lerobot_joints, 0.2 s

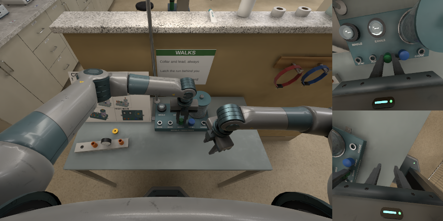R joints 57 49 -88 138 -122 91 -16, 368 -203 109, 0 0 -100, -97 -26 0, 48. L joints 70 5 -98 89 -110 81 -93, 528 -84 74, 1 0 -100, 0 -100 0, 28. Torso joints 835. Base. Head 0 55. Camera 129 -2 749, 57 0 -82, 0 -100 0
{"right_j1.pos": 56.7, "right_j2.pos": 48.5, "right_j3.pos": -88.1, "right_j4.pos": 138.1, "right_j5.pos": -122.3, "right_j6.pos": 90.7, "right_j7.pos": -15.9, "right_grip.pos": 37, "left_j1.pos": 70.2, "left_j2.pos": 5.1, "left_j3.pos": -97.7, "left_j4.pos": 89.0, "left_j5.pos": -110.4, "left_j6.pos": 80.6, "left_j7.pos": -93.0, "left_grip.pos": 22, "t1.pos": 835.1, "forward.pos": 0.0, "left.pos": 0.0, "turn_left.pos": 0.0, "pan.pos": 0.1, "tilt.pos": 55.0}

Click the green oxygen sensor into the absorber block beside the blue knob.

{"right_j1.pos": 56.6, "right_j2.pos": 48.5, "right_j3.pos": -88.2, "right_j4.pos": 138.2, "right_j5.pos": -122.5, "right_j6.pos": 90.7, "right_j7.pos": -15.8, "right_grip.pos": 37, "left_j1.pos": 70.3, "left_j2.pos": 5.1, "left_j3.pos": -97.6, "left_j4.pos": 89.1, "left_j5.pos": -110.0, "left_j6.pos": 80.9, "left_j7.pos": -93.0, "left_grip.pos": 14, "t1.pos": 835.9, "forward.pos": -0.1, "left.pos": 0.1, "turn_left.pos": 0.0, "pan.pos": 0.1, "tilt.pos": 55.0}
